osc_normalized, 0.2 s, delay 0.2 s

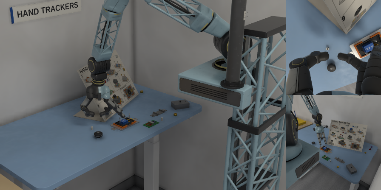R 622 275 922, 13 -2 -99, -61 -79 -6, 23, tips 0 -24 158, 30 121 160, 0 22 160, -30 124 157. Base. Camera -759 1564 1791, 60 -71 -38, -77 -64 0

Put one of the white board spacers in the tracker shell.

[0.031, 0.045, -0.085, -0.045, 0.110, 0.036, 0.69, 0.000, 0.000, 0.000, 0.000, -0.007, 0.006, 0.000, 0.000, 0.000, 0.000, 0.000, 0.000, 0.000, 0.000, 0.000]
